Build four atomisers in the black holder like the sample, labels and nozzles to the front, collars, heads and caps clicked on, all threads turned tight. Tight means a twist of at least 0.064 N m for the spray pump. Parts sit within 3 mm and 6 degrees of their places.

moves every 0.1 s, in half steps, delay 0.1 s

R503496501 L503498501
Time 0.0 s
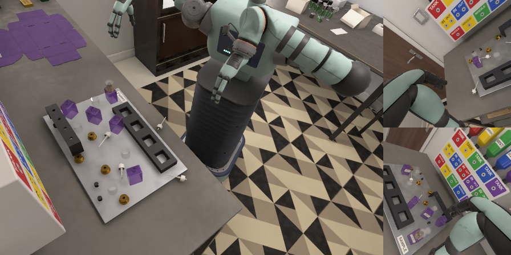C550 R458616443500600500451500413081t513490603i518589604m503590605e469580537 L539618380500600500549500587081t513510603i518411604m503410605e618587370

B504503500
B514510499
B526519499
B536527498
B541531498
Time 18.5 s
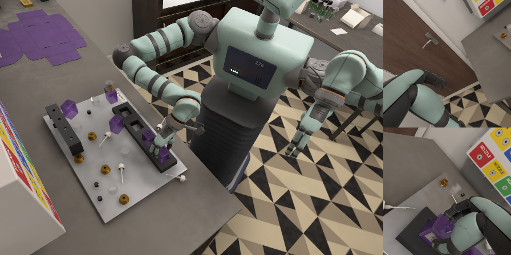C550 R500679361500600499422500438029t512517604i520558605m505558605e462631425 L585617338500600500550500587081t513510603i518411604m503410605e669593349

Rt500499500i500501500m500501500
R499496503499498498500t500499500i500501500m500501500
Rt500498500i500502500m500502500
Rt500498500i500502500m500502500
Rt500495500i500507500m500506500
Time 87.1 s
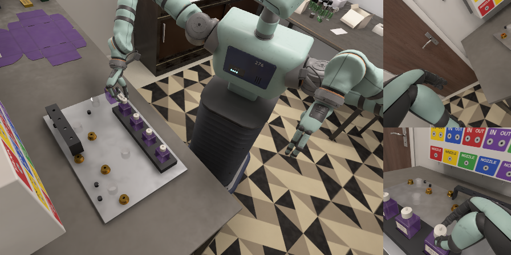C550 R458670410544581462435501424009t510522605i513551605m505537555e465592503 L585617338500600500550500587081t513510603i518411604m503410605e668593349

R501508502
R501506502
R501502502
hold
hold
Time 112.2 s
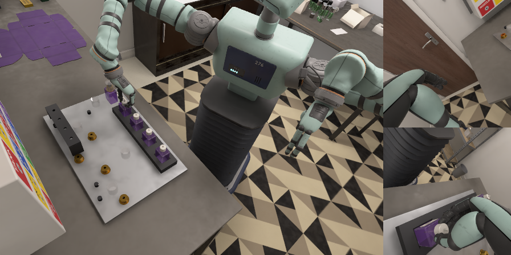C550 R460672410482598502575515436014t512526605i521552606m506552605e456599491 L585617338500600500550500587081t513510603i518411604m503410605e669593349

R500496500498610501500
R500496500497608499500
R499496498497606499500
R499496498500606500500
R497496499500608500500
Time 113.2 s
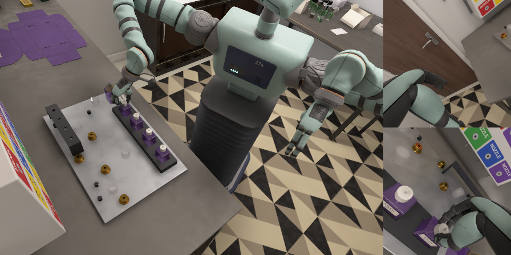C550 R459672410510598515408515463014t512526605i521552606m506552605e452602478 L585617338500600500550500587081t513510603i518411604m503410605e668593349

R501496502502538503500
R502496503
hold
hold
hold
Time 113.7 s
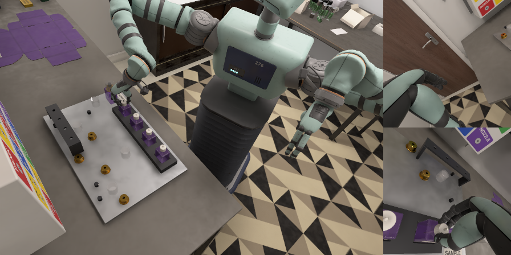C550 R459672410512598512402514488014t512526605i521552606m506552605e451602474 L585617338500600500550500587081t513510603i518411604m503410605e669593349

Rt501511497i499494498m499496498
R501496502499498498500t500503499i500498499m500499499
Rt500499500i500501500m500501500
R503496501500490500500t500498500i500501500m500501500
R503498501500456500500t500498500i499502500m500502500
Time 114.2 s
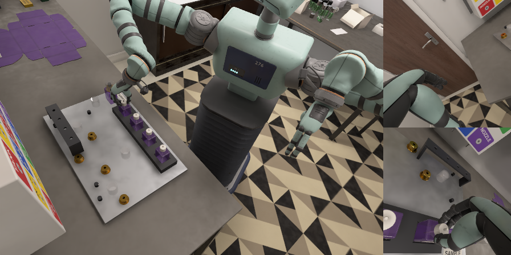C550 R459672410513598513402515486017t512524605i521553606m505554605e451602475 L585617338500600500550500587081t513510603i518411604m503410605e669593349

R503498501500420500500t500498500i500502500m500502500
R505496501500404500500t500495500i500507500m500506500
R505496501500400500500i500506500m500504500
R503496501500398500500t500497500i499504500m500503500
R503496501499398498500i499501500
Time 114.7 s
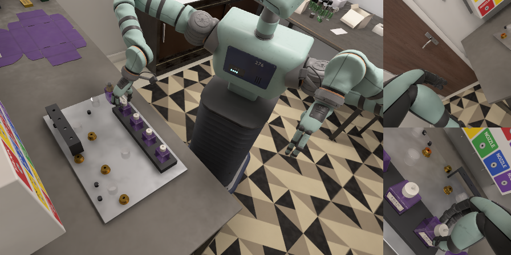C550 R460672410500598519440515422028t512519605i521560606m505559605e455599489 L585617338500600500550500587081t513510603i518411604m503410605e669593349

R504498502499398498500
R504498502497400499500
R504496502497400499500t501501500
R502496503500398500500i500499500
R502498503500398500500
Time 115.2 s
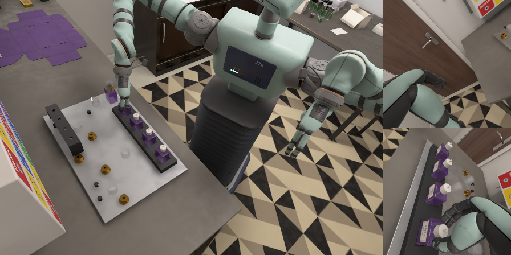C550 R460672410485598511529515405028t513519605i520560606m505559605e458598494 L585617338500600500550500587081t513510603i518411604m503410605e668593349

R502498503500398500500
R503496505500398500500
R505496504499400498500e481516453
R502498503499400498500
R500496504500400500500
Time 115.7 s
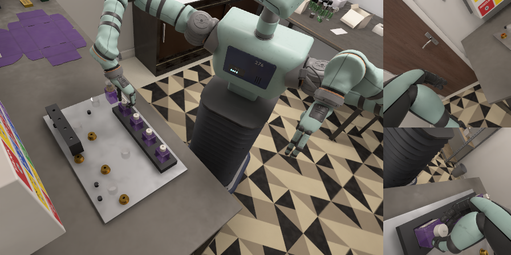C550 R460672410483598494594514469027t513520605i520559606m505559605e453602484 L585617338500600500550500587081t513510603i518411604m503410605e668593349

R500496504501400502500
R499498503501406502500e489512443
R501498502500442500500
hold
R502496503501498502500
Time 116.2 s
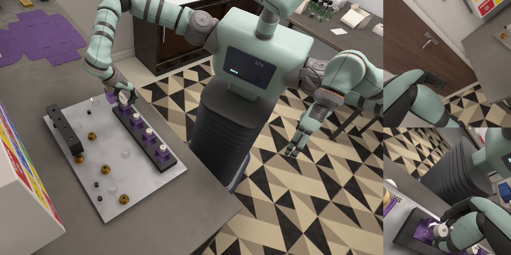C550 R460672410492598484591514540027t513520605i520559606m505559605e451604474 L585617338500600500550500587081t513510603i518411604m503410605e668593349

hold
hold
Rt500504500i500495500m500497500
Rt500506500i500493500m500495500
Ri500493500m500495500
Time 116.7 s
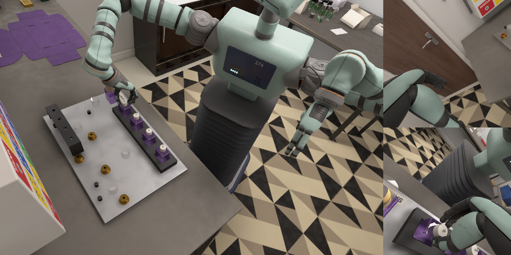C550 R460672410492598485591514540021t513522605i520555606m505557605e451604474 L585617338500600500550500587081t513510603i518411604m503410605e668593349

Rt500505500i500493500m500495500
Rt500500499i500498499m500495500
Rm500495500
Rt500503499i500496499m500499500
Rt501512498i499493499m500498499
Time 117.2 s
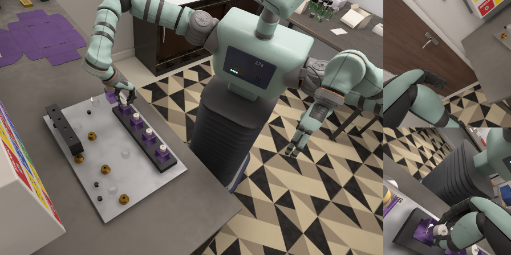C550 R460672410492598485591514540017t513522605i520552605m505551606e451604474 L585617338500600500550500587081t513510603i518411604m503410605e669593349

Rt501517496i499491498m500496497
Rt501517495i498491497m500494497
R503498501498506501500i498490497
R503498501498546501500
R503498498500588500500t502516495m499493497
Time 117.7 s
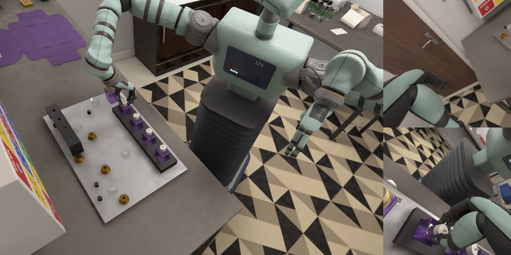C550 R460672410489598486596514526014t512525605i521550606m506552605e451604476 L585617338500600500550500587081t513510603i518411604m503410605e668593349

R503496498500604500500t503517495
R502496499500608500500t503520493i498490496m499492496
R501498497498610501500t504521493i497489496m500491496
R501498497498610501500
R499496498498610501500
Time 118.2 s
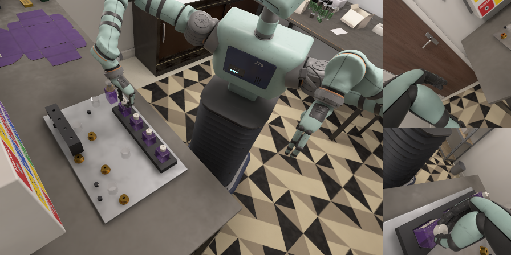C550 R460672410482598503572515433013t512525605i520550606m506552605e456599490 L585617338500600500550500587081t513510603i518411604m503410605e668593349

R499496498498610501500
R499496498498606501500
R500496500500604500500
R500498500500606500500
R497496499498610501500
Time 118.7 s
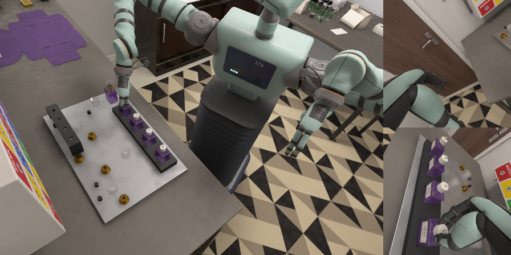C550 R460672410492598517481516403014t512525605i520550606m506552605e457598493 L585617338500600500550500587081t513510603i518411604m503410605e668593349

R497496499498610501500
R498496501498610501500e477518439
R498496504501610502500
R498496504503606501500
R499498503501570502500t508521493
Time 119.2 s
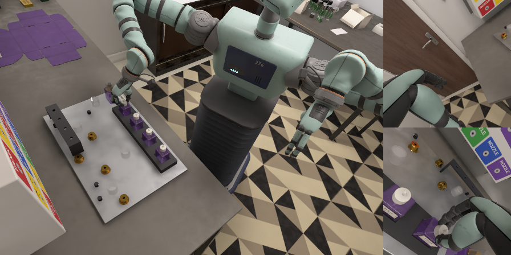C550 R459672410510598515407515466013t509525604i520549606m506553605e452602479 L585617338500600500550500587081t513510603i518411604m503410605e669593349

hold
hold
Ri499492497m498489495
R502496503502504499500
R500496504502520499500
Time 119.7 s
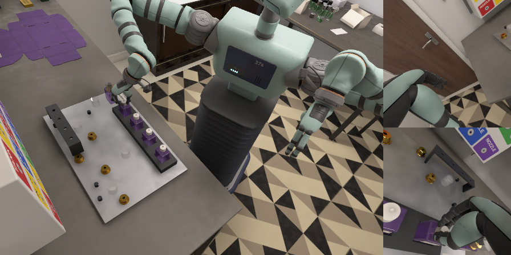C550 R459672410511598514404514477009t517528604i520546605m505553605e451603476 L585617338500600500550500587081t513510603i518411604m503410605e669593349

R499498505500540500500t499517493m499488495e499494471
R499498505500548500500
R500496507502546499500
R502496508502544499500t496513495i499495498m500491497
R503498510500542500500t496510496
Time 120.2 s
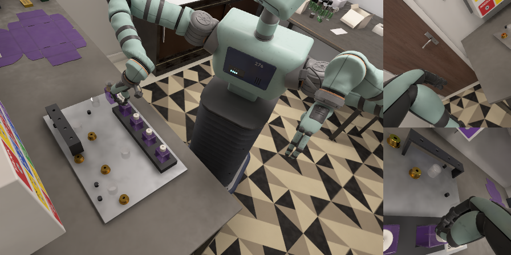C550 R459672409516598508402514516000t519536602i519542603m504552605e451601469 L585617338500600500550500587081t513510603i518411604m503410605e669593349

R505498509500526500500
R504498507502510499500t496511496m500490496
R504498507
hold
R502496503500500500500
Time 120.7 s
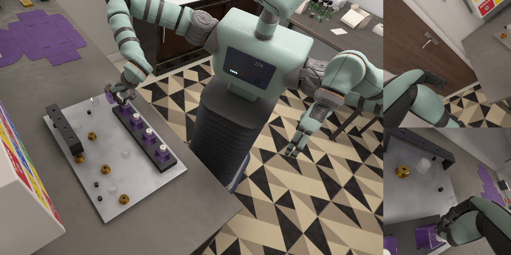C550 R459672409516598507405514528000t519535603i520543604m505552605e451601467 L585617338500600500550500587081t513510603i518411604m503410605e669593349

hold
Rt496511495i498493497m500489496
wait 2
R506498506t495507496i498496498m499493496
R509500506t494496500i500505500m499500498
Rt494485502i501514501m500508500
R507498508502498499500t493482503i501515501m500509500
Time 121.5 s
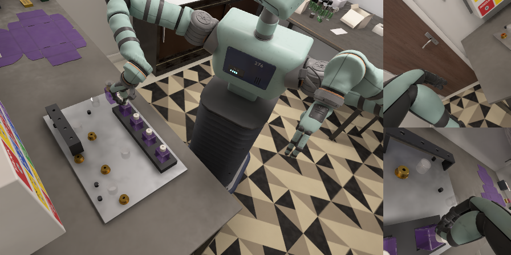C550 R458672409516598506405514528002t519536602i520547604m506553605e451601467 L585617338500600500550500587081t513510603i518411604m503410605e669593349

Rt492480503i500511501m499508501
R502498503499498498500t494486501m499504500
R501498502499498498500t499496500m500501500
R500498500500496500500t501502500
R502498499500468500500m500499500
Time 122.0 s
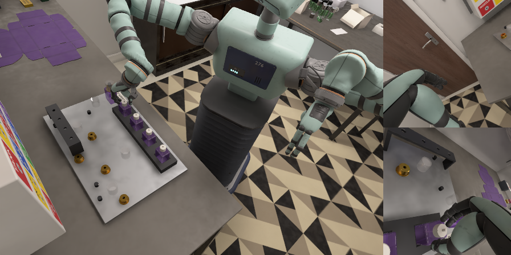C550 R459672410517598507405515526033t512515605i520560606m505561605e451601468 L585617338500600500550500587081t513510603i518411604m503410605e668593349

R504498500500430500500
R504496500500408500500
R503496501500404500500
R503496501498402501500
R503496501497404499500
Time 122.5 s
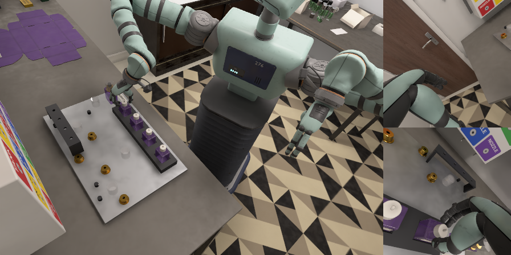C550 R459672410508598517411515457029t513518605i520560606m505560605e453601482 L585617338500600500550500587081t513510603i518411604m503410605e668593349

R503496501500432500500
R501496502498470501500
hold
hold
R503498501
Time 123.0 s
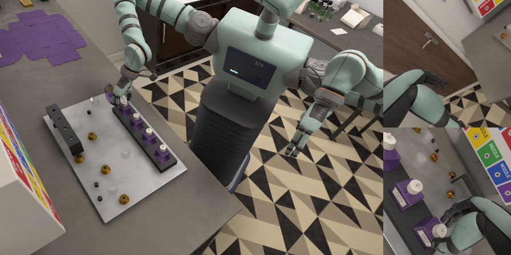C550 R459672410501598518435514425029t513518605i520560606m505560605e455600488 L585617338500600500550500587081t513510603i518411604m503410605e668593349

hold
Rt500504500i500495500m500496500
R504498502501500497500t500506500i500494500m500495500
R504500502i500494500m500495500
Rt500505500i500494500m500495500
Rt500505500i500494500m500495500
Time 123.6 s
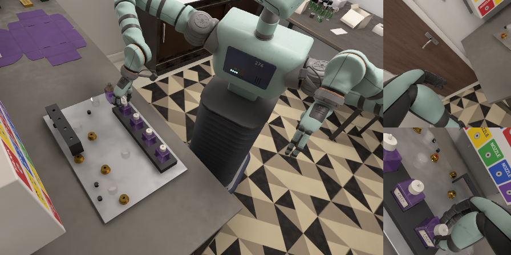C550 R460672410502598518435515425019t513523605i520554606m505555605e455600488 L585617338500600500550500587081t513510603i518411604m503410605e668593349

Rt500500499i500497500m500497500
Rt500507498i499497499m500498499
R501498502500508500500t501514495i499494497m500495497
R501498502500530500500t502521493i498491496m500492496
R499496503500548500500
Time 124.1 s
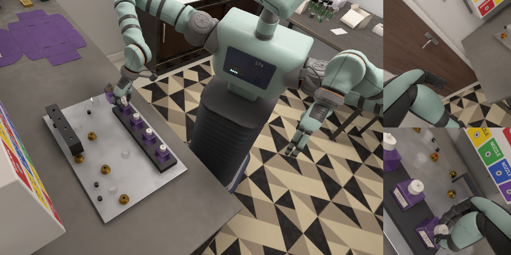C550 R460673410503598518431515429015t513525604i520552605m505553605e454601486 L585617338500600500550500587081t513510603i518411604m503410605e668593349

R498496501500556500500t502518494i498491497m499491496
R501496502500550500500
R501496502499528503500t505518494
R501496502501510502500
R502496503500502500500t508518494
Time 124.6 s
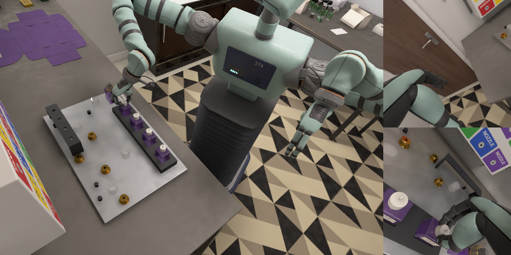C550 R460672410509598515410514459013t508526604i520550605m505553605e452602480 L585617338500600500550500587081t513510603i518411604m503410605e668593349

hold
hold
Rt506512497i499495499m500494498
Rt501503500i500499500m500498500
R501496502500500500500t500499500i500501500m500501500
R499498503500498500500t500499500i500501500m500501500
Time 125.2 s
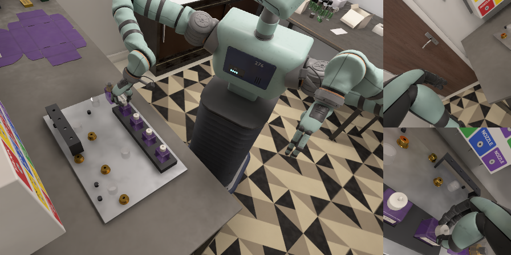C550 R460672410509598515410514460015t508525604i520551605m505554606e452602480 L585617338500600500550500587081t513510603i518411604m503410605e668593349

Rt501499500i500502500m500502500
R501492502t501498500i500503500m500503500
R501472502t502493500i500509500m500507500
R503454501t503492500i500510500
R509458495500492500500t503494500i500507500
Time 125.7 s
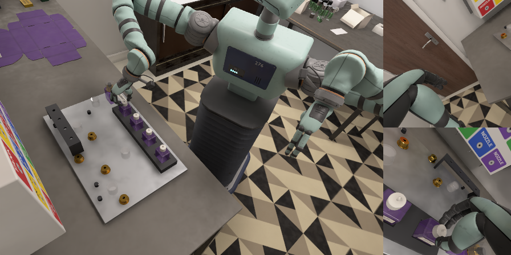C550 R459669410509598515410514459026t509520604i520557605m505559605e453600482 L585617338500600500550500587081t513510603i518411604m503410605e668593349

R513474490500480500500m500502500
R515484486500462500500
R514490485500444500500t501500500
R513492487500436500500
R514492489500434500500
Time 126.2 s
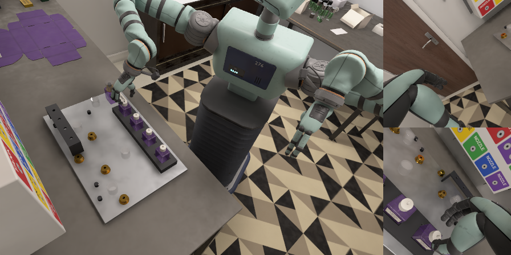C550 R462664406503598518429515431034t512516604i520562605m505562606e454599485 L585617338500600500550500587081t513510603i518411604m503410605e668593349

R514494492500432500500
R512496493500432500500
R510496494500432500500
R509496492500432500500
R509496495500432500500
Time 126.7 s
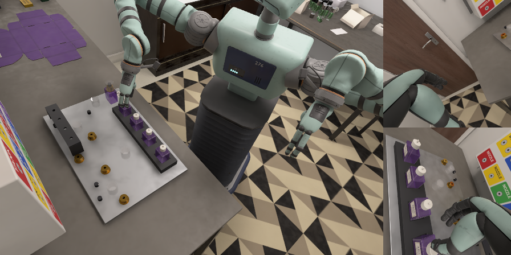C550 R465663404492598516484515402034t512516604i520562605m505563606e456598490 L585617338500600500550500587081t513510603i518411604m503410605e668593349

R509496495500432500500
R510496494500432500500
R510496494500432500500
R509496495500432500500e492502479
R509498495500430500500
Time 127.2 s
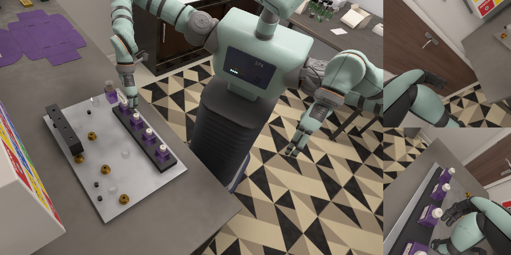C550 R467663401484598509545515412034t512516604i520562605m505563606e455599487 L585617338500600500550500587081t513510603i518411604m503410605e668593349

R509498495500430500500
R509498495500432500500
R509498495500432500500
R510498494500432500500
R510498494500432500500
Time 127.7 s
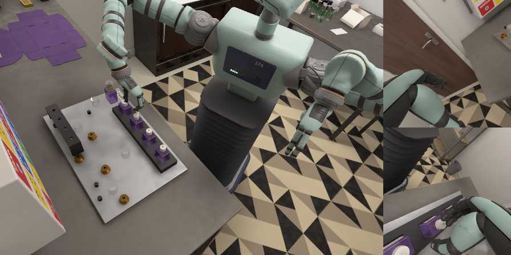C550 R469663399483598497590514458034t512516604i520562605m505563606e452602478 L585617338500600500550500587081t513510603i518411604m503410605e668593349

R511498491498432501500e491514447
R513500490498434501500e493512446
R513502487501438502500e494514440
R513506487501450502500e497514448
R513508487500466500500
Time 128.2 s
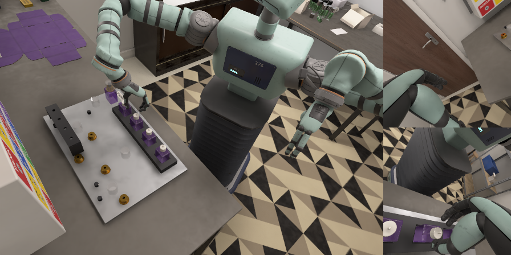C550 R472664396488598487597514518034t512516604i520562605m505563606e450606464 L585617338500600500550500587081t513510603i518411604m503410605e668593349

R510504494500482500500
R504500500
hold
hold
R499512503500488500500t501501500i500499500m500499500
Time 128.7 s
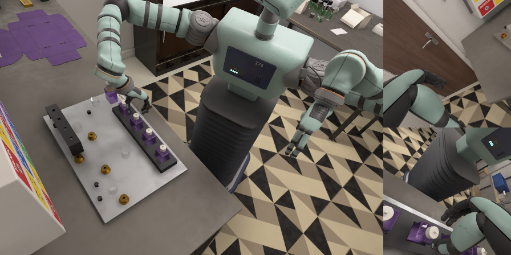C550 R474665394489598486595514529034t512516604i520562605m505563606e450607462 L585617338500600500550500587081t513510603i518411604m503410605e669593349

R498526501500474500500t501506499i500497499m500497499
R498530501498472501500t500502500i500498500m500497500
R498526501498478501500t500504500i500498500m500498500
R499514503500488500500t501510498i499495499m500495498
Rt500501500i500499500m500498500
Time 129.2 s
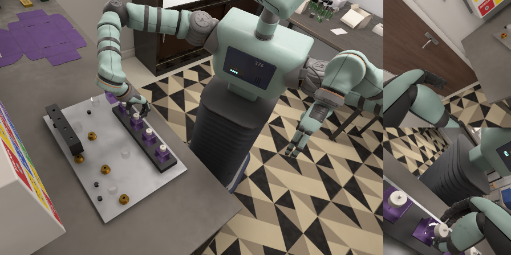C550 R473672394493598484587514547024t513522604i520559605m505559605e450611458 L585617338500600500550500587081t513510603i518411604m503410605e668593349

R502498503t500497501m500501501
Rm500502501
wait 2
Rt500506500i500496500m500495500
hold
Rt500506500i500496500m500495500
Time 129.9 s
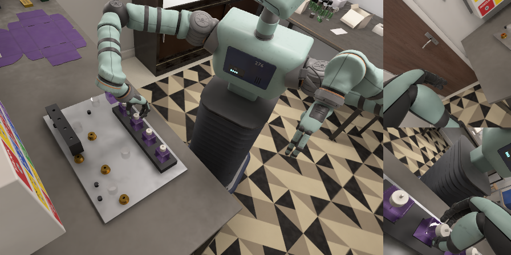C550 R473672394492598484587514547022t513522605i520557605m505557605e450611458 L585617338500600500550500587081t513510603i518411604m503410605e668593349

Rt500505500i500496500m500495500
Rt500500499i500496500m500495500
Ri500496500m500500499
Rt500504499i499500500m500499499
Rt500510498i499499500m500497499
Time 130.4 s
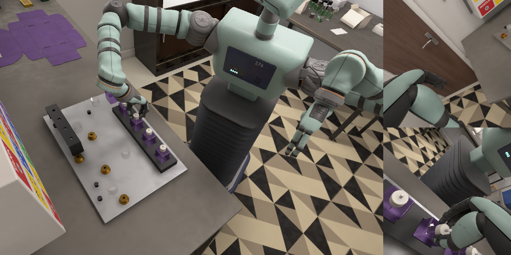C550 R473672394492598484587514547017t513523604i520552605m505553605e450611458 L585617338500600500550500587081t513510603i518411604m503410605e668593349

Rt501515496i499497498m500494498
Rt501512497
R503496501500524500500t501510498i500495499
R503496501500568500500
R503498501498598501500i499495499
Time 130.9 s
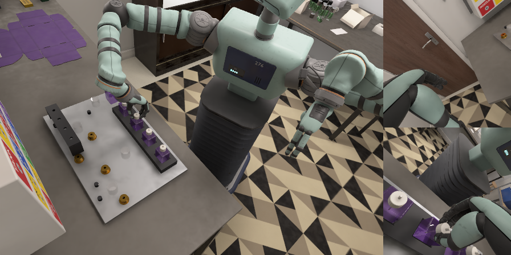C550 R473672394490598485593514534014t513526605i520553605m505553605e449610462 L585617338500600500550500587081t513510603i518411604m503410605e668593349

R502498499498608501500t501512496e502478557
R502496499500610500500t501513496i499495498m500493498
R501496497499610498500t501515495i499494498m500493497
R501496497497612499500
R501496497498610501500m499492497
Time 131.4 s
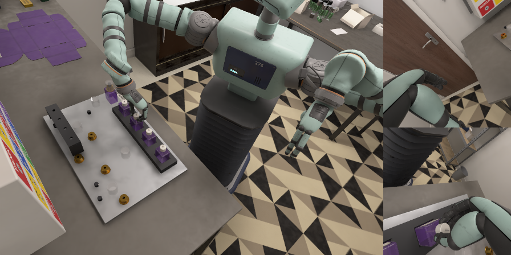C550 R473672394482598501578515439014t513526605i520553605m506553605e451604475 L585617338500600500550500587081t513510603i518411604m503410605e668593349

R502496499500610500500
R500496500499610498500
R499496498497610499500
R497496499498610501500
R497496499500610500500e495502445
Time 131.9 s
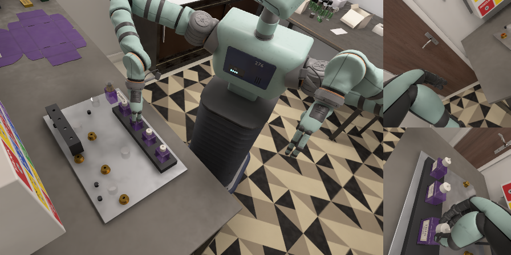C550 R473672394492598516487515402014t513527605i520553605m505553605e451604474 L585617338500600500550500587081t513510603i518411604m503410605e668593349

R497496499500610500500
R498496501501612502500
R498498504501610502500
R498496504501586502500
R499496503501542502500
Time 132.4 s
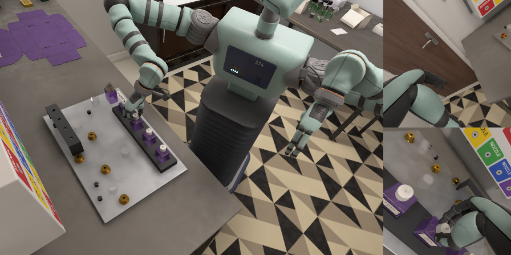C550 R473672393508598516414515452013t513527605i520553605m505553606e451603459 L585617338500600500550500587081t513510603i518411604m503410605e668593349

R501496502t501511496i499495498m500493497
Rt501509498m500494498
hold
Ri499496499
Rt501508498i500497499m500496498
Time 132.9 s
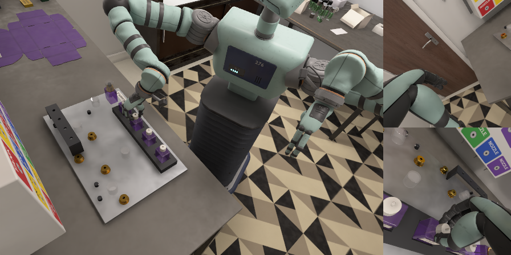C550 R472672394510598514406515468014t513526605i520552605m505552606e451602455 L585617338500600500550500587081t513510603i518411604m503410605e669593349

Rt500503499i500499500m500499499
Rt500499500i500501500m500501500
R501496502500498500500t500499500i500501500m500501500
R501496502500488500500t500498500i500502500m500502500
R503498501500452500500t500498500i500502500m500502500e496504528
